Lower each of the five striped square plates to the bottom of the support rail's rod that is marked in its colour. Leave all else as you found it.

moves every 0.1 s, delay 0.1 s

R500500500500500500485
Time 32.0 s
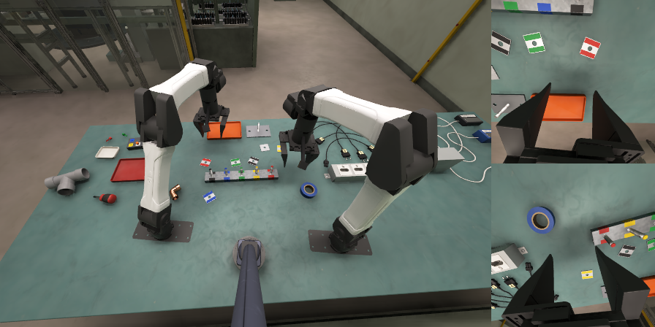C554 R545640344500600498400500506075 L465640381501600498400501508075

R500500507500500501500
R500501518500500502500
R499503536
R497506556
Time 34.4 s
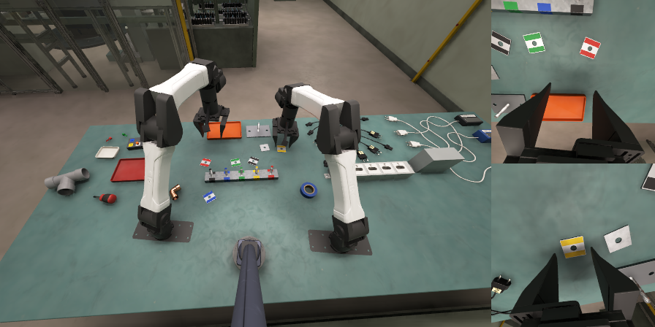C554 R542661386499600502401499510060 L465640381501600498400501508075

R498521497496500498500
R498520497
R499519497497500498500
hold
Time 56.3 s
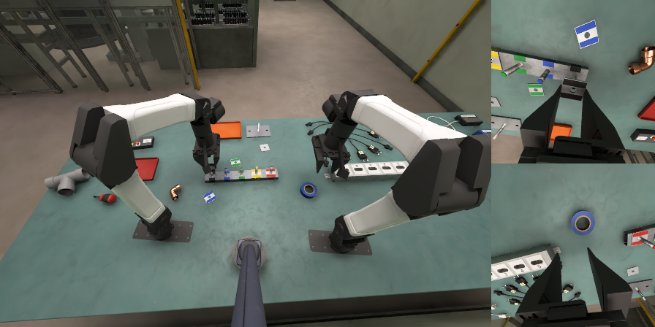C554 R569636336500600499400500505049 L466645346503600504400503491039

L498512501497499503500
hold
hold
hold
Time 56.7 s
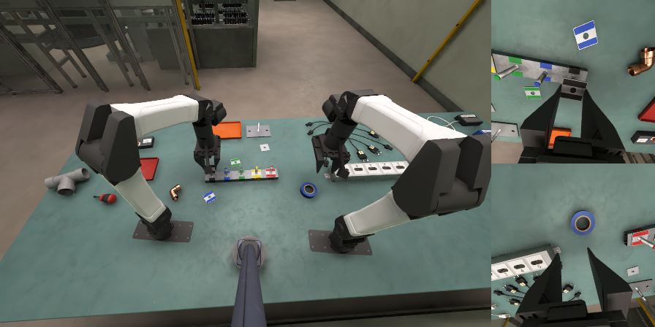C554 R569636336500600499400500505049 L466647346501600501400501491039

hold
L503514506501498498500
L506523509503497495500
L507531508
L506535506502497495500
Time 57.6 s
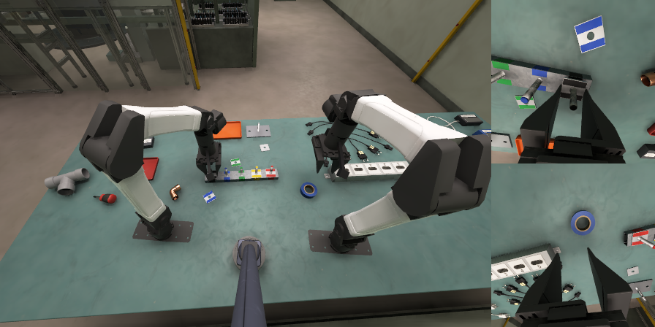C554 R569636336500600499400500505049 L466657346503600501401503490039

L500510497
hold
hold
L500507497498498500510
hold
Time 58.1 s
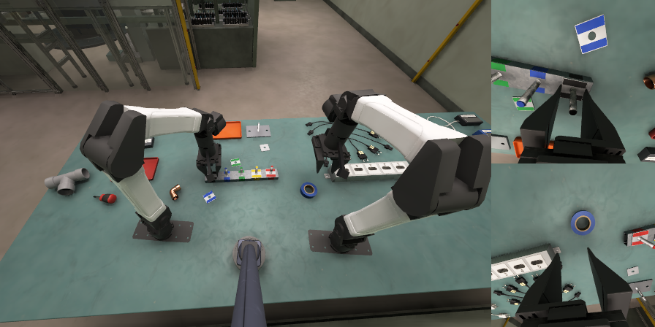C554 R569636336500600499400500505049 L466659346503600501401503489039

L498507497
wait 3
L498489497501497502500
L499472497506495503500
L502455494516487499500
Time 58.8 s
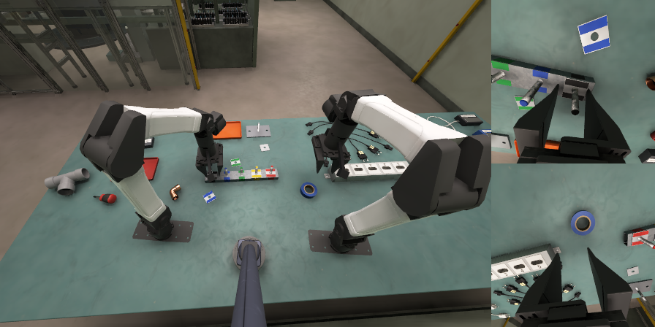C554 R569636336500600499400500505049 L467658346504600501401504488049

L507444490527479492500
L512454476534472481500
L509482457530468475500
L500524450510465485500
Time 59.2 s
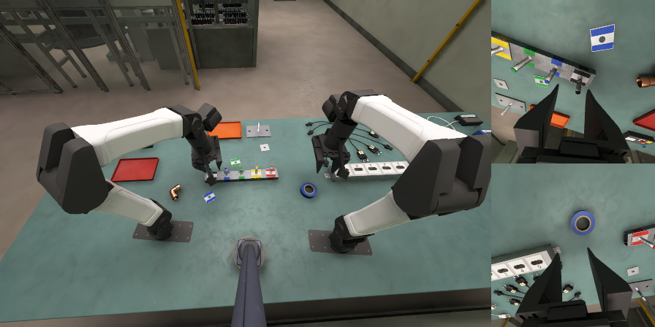C554 R569636336500600499400500505049 L470643342513595528404520478049

L494551459491464497500
L494553481483465505500
L495542495484469507500
L496525501491479505500
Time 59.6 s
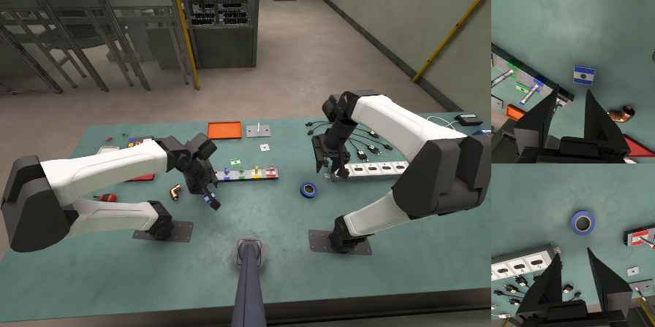C554 R569636336500600499400500505049 L467655327508596526414520452049

L498511503497488502500
L499503504
L500500504501497500500
L500500504
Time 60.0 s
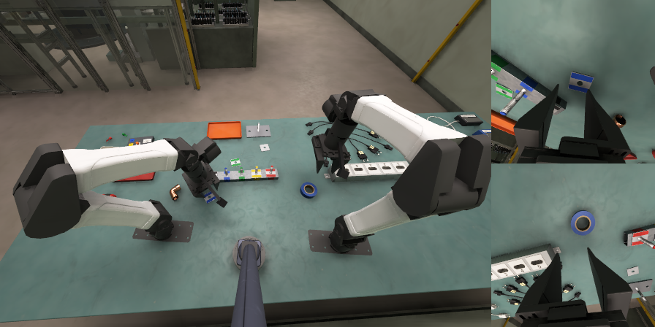C554 R569636336500600499400500505049 L467659327503598521420515442049

L500500504502498500500
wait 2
L500502500498499502511
L499505496495500505500
L499508495494500506500
L499508495494500506500
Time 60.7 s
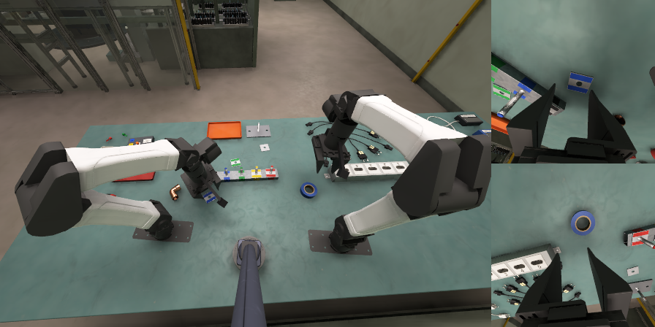C554 R569636336500600499400500505049 L466660327501598519420512442060

L500509495495500503500
L501511495495499502500
L501511495
L501512495497499500500
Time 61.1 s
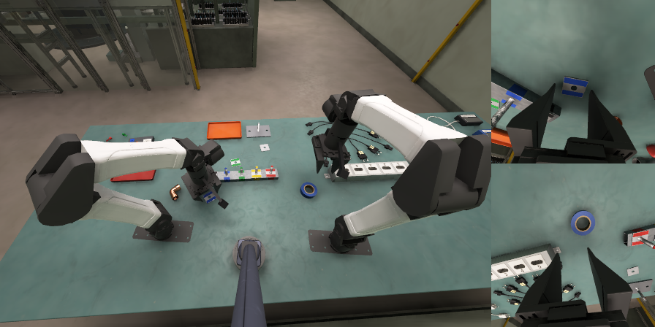C554 R569636336500600499400500505049 L465663325496599514419505442060

hold
hold
L500508496498499500460
L500508496498499500460
L502508497499499499460
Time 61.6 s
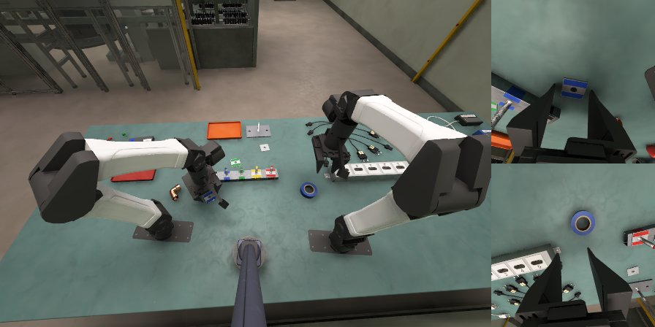C554 R569636336500600499400500505049 L465663324495599513419504441052

L502508497499499499490
L501505497498500499490
L495489492496503502490
L490469490494507503500
L495447498498515501500
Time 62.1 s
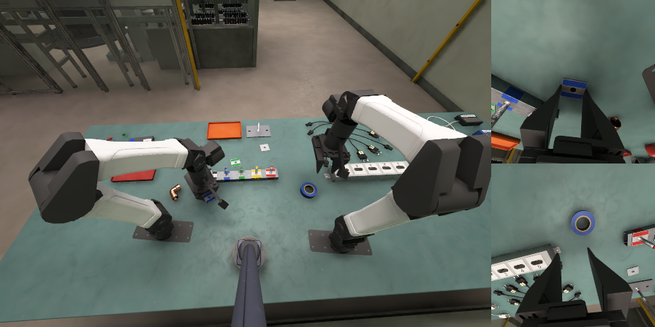C554 R569636336500600499400500505049 L465663324495599512419503442039

L508430515504523495500
L527433537510529491500
L538449552511533492500
L539472553507534498500
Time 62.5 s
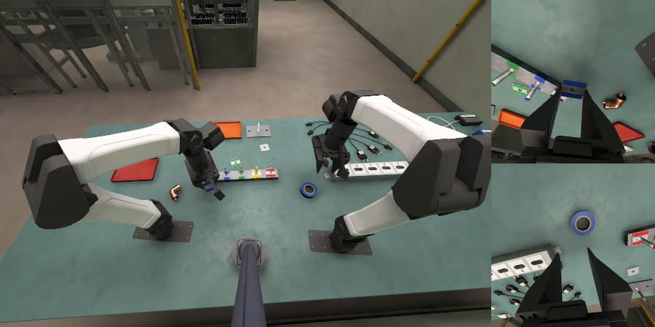C554 R569636336500600499400500505049 L469645330502598518411510456039

L536492549502534504500
L529503537500530505500
L523506526500525504500
L515503515500517502500
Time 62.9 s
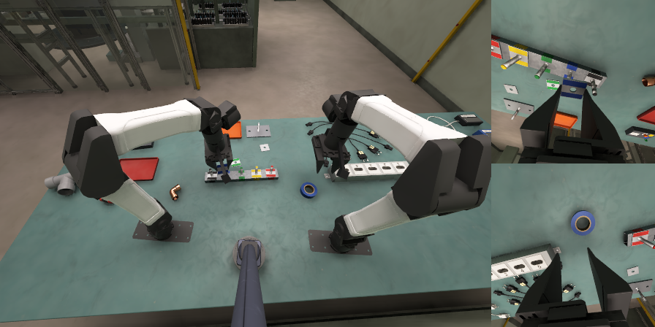C554 R569636336500600499400500505049 L480642344505598520402509483039

L509501507500510501500
L506499504500505500500
L504500501499503500500
L503500500
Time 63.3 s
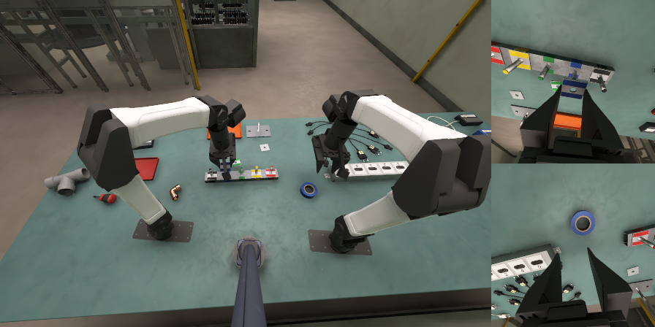C554 R569636336500600499400500505049 L481643346505598519401507492039

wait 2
L502502503500501501500
L501505505501501502500
L501507506
L501508506500501502500
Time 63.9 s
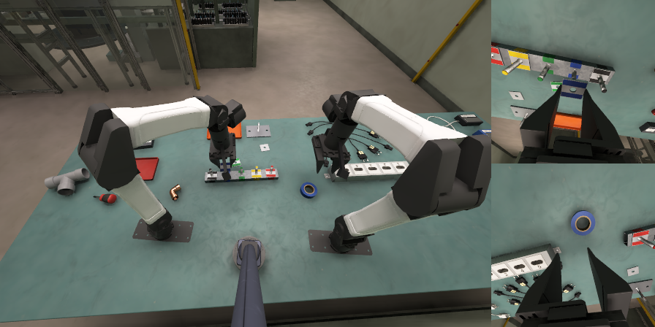C554 R569636336500600499400500505049 L481643346504598519400506492039

L501509505500501502500
L501509505500501503500
L501510504499501503500
L501511504499501503500
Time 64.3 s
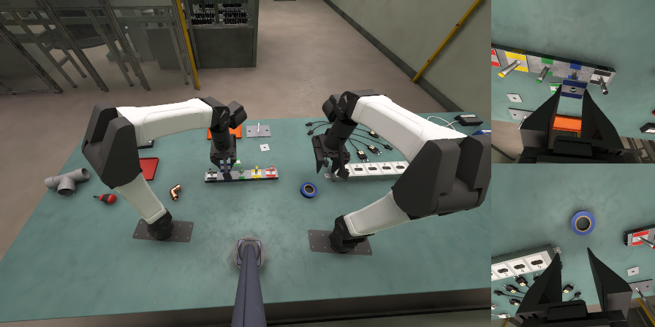C554 R569636336500600499400500505049 L481645347503598518400504492039

hold
hold
hold
hold
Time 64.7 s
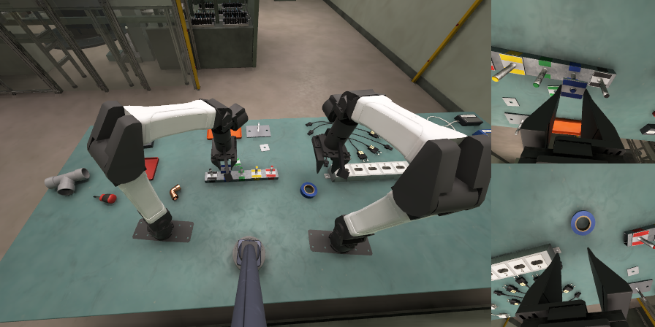C554 R569636336500600499400500505049 L481647347501599516400502492039

L504512506501501498500
L506521507501500496500
L506529506500500495500
L504534505
L502530503499500497500
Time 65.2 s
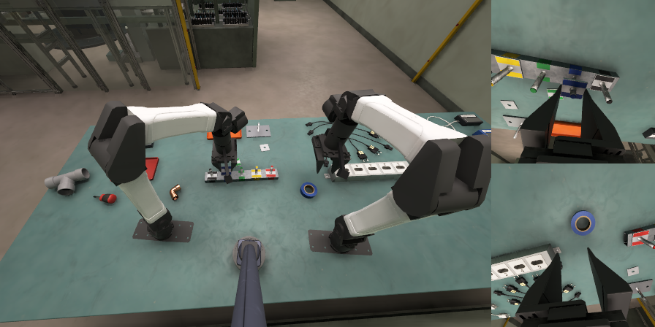C554 R569636336500600499400500505049 L481652347502599516400503492039

L501524502499501498500
L499518500498501500500
L498514498
L497511498
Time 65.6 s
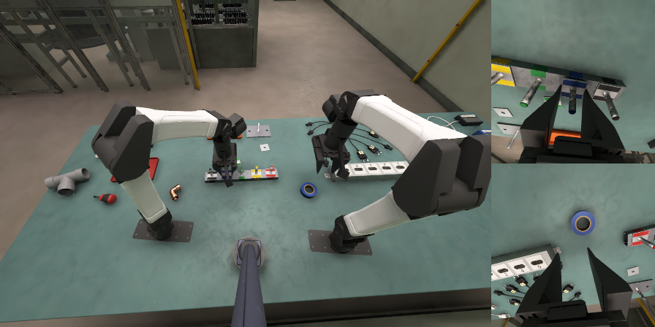C554 R569636336500600499400500505049 L481657347503599515400504492039

hold
hold
L498507499498500500510
hold
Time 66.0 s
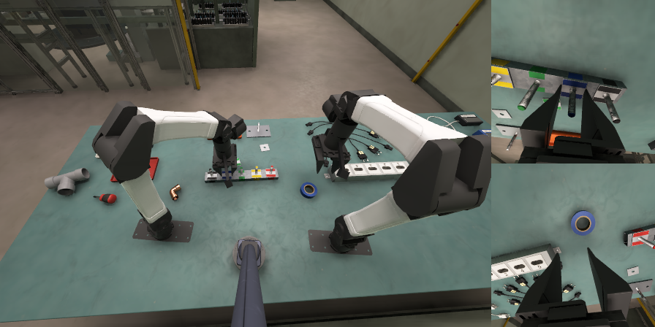C554 R569636336500600499400500505049 L481658347503599515400504492039

hold
hold
L495508498
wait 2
L493488491495499502500
L493468489493497501500
L501454503493495497500
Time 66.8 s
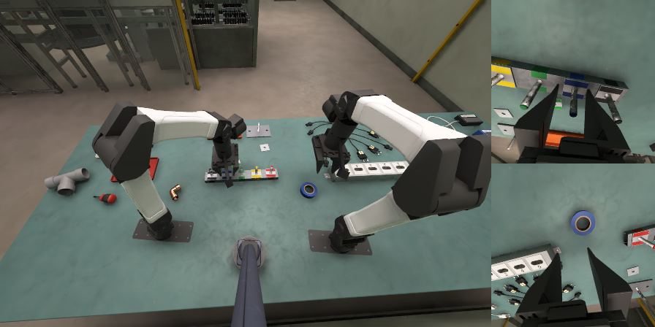C554 R569636336500600499400500505049 L481658346504599514400505492049

L515447527497492491500
L528461557502489486500
L533488571504487486500
L525524560497487494500
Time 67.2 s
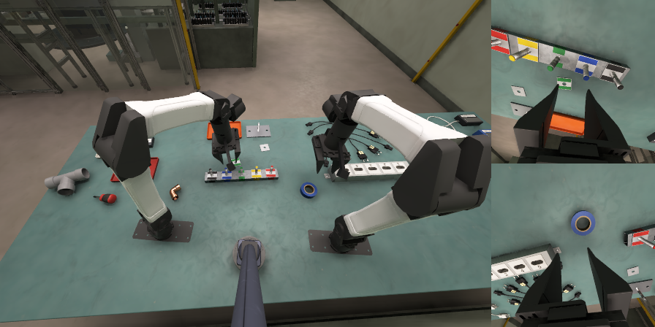C554 R569636336500600499400500505049 L486643356512598516402514486049

L515547540491487501500
L508547520488489504500
L505536509490491503500
L504519506494494501500
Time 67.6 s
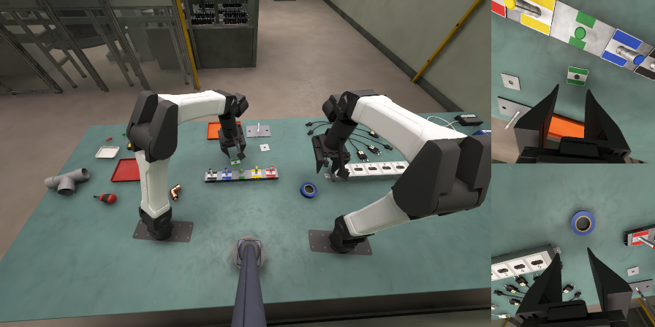C554 R569636336500600499400500505049 L490655368509599509404511474049

hold
L502502503498497499500
L501503501498498500500
L500504499
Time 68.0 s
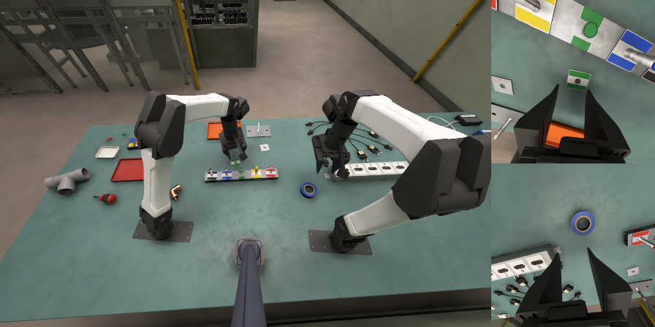C554 R569636336500600499400500505049 L490658368508599507405510472049

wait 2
L500509495496499502511
L501514492494500503500
L501517491493501504500
L500519492
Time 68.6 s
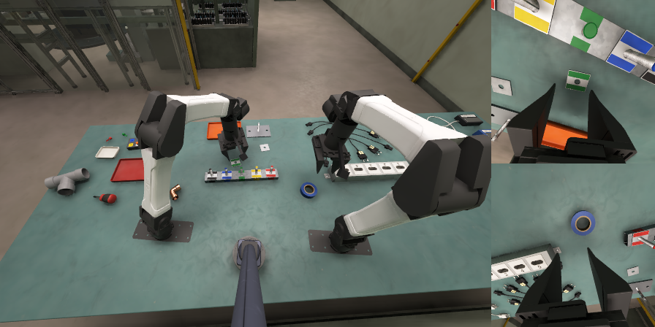C554 R569636336500600499400500505049 L490659368507600506404508472060

L500518493494501503500
L500517494496502501500
L500516493496502501500
L499516493
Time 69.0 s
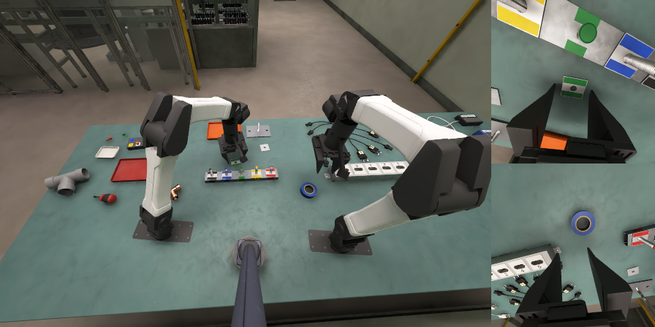C554 R569636336500600499400500505049 L490663366504600502404504472060

L499515493
hold
L499513493
L499513493497502501500
L499513493497502501460
L499513493497502501460
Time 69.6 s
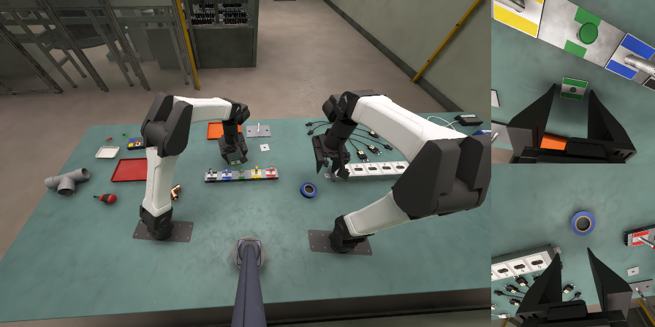C554 R569636336500600499400500505049 L490664366504600501404504472060

L500513493497502501460
L502513495498502500461
L501509495497502500500
L498490493496501499500
L495468492494501498500
L498446489496503497500
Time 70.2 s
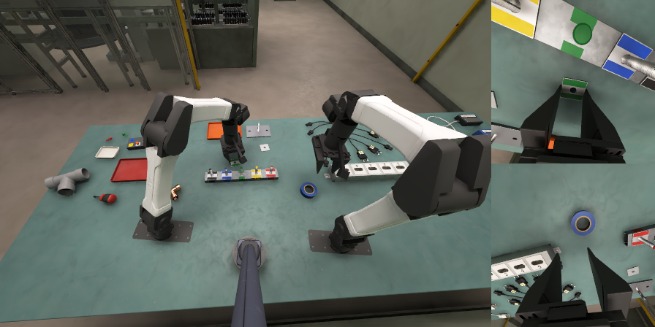C554 R569636336500600499400500505049 L489663365503600500404503472039

L506429487502506496500
L513428478508508495500
L517437465510509495500
L519456453507511497500
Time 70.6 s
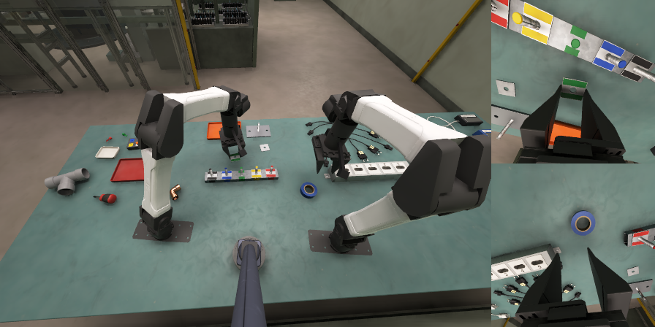C554 R569636336500600499400500505049 L490648363506600501403506476039

L516479450503511500500
L507503457497510505500
L500518470495509508500
L497518483495506507500
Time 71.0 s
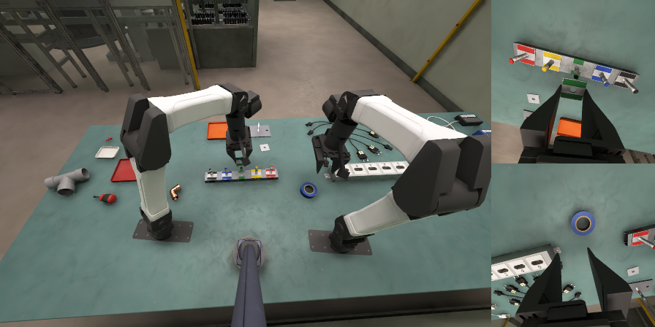C554 R569636336500600499400500505049 L496641349509600504401509490039

L497513492
L497511497498502504500
L498507499
hold
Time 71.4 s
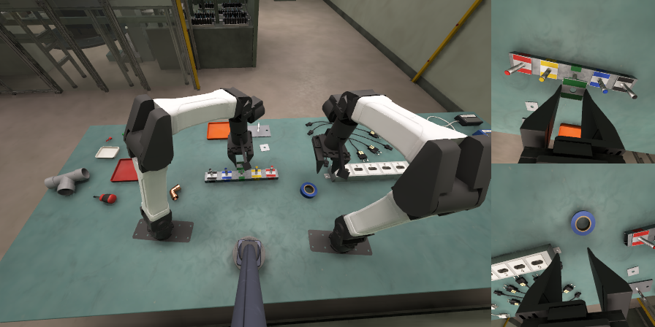C554 R569636336500600499400500505049 L497643347506600502401507492039

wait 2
L497507499499501503500
L497509500499501504500
L498512501
L500514502
L500514502
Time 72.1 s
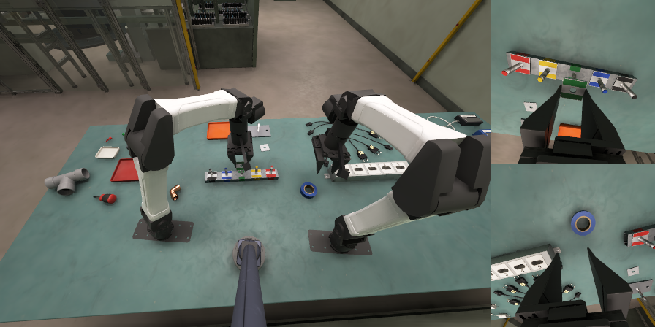C554 R569636336500600499400500505049 L496644347505600502400505492039

L501513502
L501513502499501502500
L500513501498501503500
L500513500
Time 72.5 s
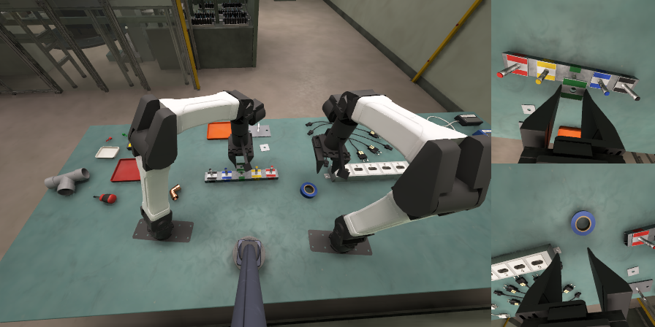C554 R569636336500600499400500505049 L497646348504600501400504492039

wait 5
L498500499500501501500
L497490498501501499500
L498487496501501498500
L499488494500501498500
L500494494498501499500
L500502495497501500500
L503506497
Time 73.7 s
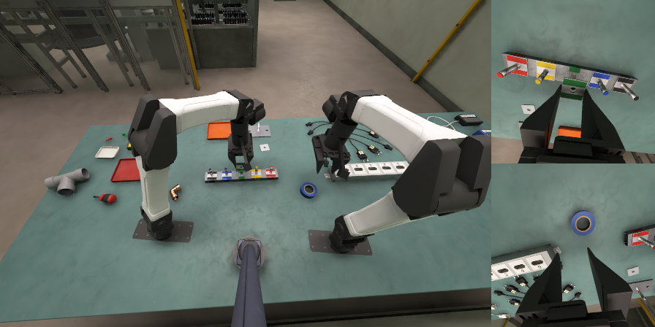C554 R569636335500600499400500505049 L496645347504600501400504492039

L504509500
L504512500
L503514500497501501500
hold
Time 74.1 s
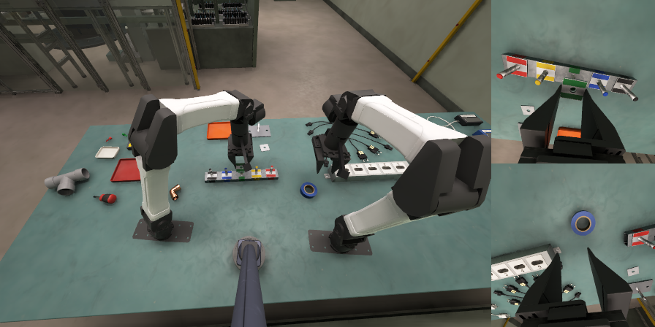C554 R569636335500600499400500505049 L496646347504600500400504492039

hold
hold
hold
L506516504501500499500
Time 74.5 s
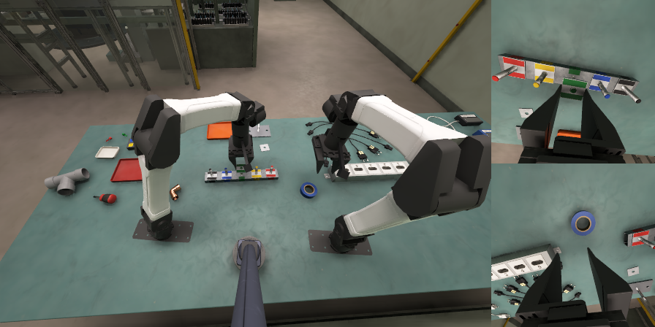C554 R569636335500600499400500505049 L497647347503600499400503492039

L508525508504499498500
L507533508
L506537506
L504533504503499499500
